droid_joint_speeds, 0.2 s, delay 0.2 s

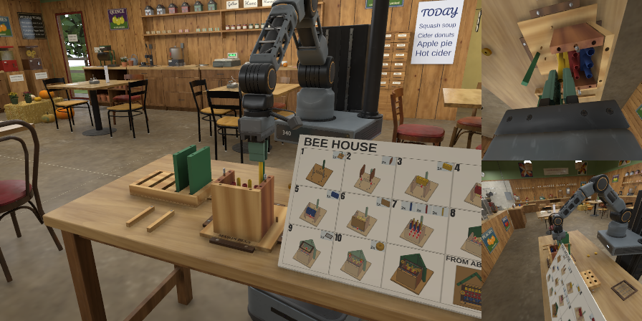R joints -11 40 90 0 49 -93, 561 96 202, 1 0 -100, 97 24 1, 9. Torso joints 578. Base. Camera 1210 562 468, -74 -59 -33, -62 78 -3

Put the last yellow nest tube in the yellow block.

[0.00, 0.24, 0.00, 0.00, -0.24, 0.00, 0.91, 0.000, 0.000, 0.000, 0.00]
